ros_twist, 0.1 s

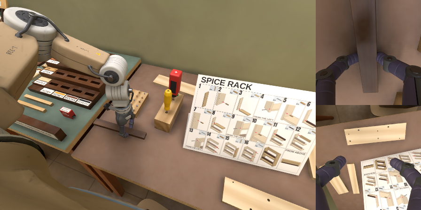R 326 -262 333, 0 0 -100, 0 100 0, 70, tips 0 -44 146, 0 43 147. L 335 338 18, 0 0 -100, 98 20 0, 22, tips 0 19 145, 0 -20 146. Base. Camera 89 41 586, 57 35 -74, 52 -86 0

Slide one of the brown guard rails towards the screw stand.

right_twist: {linear: {x: 0.000, y: 0.000, z: 0.000}, angular: {x: 0.00, y: 0.00, z: 0.00}}
right_gripper: {position: 0.070}
right_thumb: {thumb_x: 0.000, thumb_y: 0.000, thumb_z: 0.000}
right_index: {index_x: 0.000, index_y: 0.000, index_z: 0.000}
left_twist: {linear: {x: -0.002, y: -0.007, z: 0.001}, angular: {x: 0.00, y: 0.00, z: 0.00}}
left_gripper: {position: 0.008}
left_thumb: {thumb_x: 0.000, thumb_y: 0.000, thumb_z: 0.000}
left_index: {index_x: 0.000, index_y: 0.000, index_z: 0.000}
cmd_vel: {linear: {x: 0.000, y: 0.000}, angular: {z: 0.00}}
